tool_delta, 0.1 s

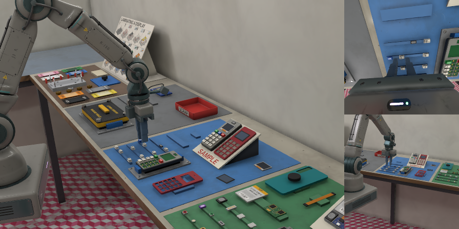R -137 590 1338, 0 100 0, 45 0 -89, 21. Base. Camera 631, -3 36 93, 100 7 0

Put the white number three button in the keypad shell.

R500500506500500500500 B500500500
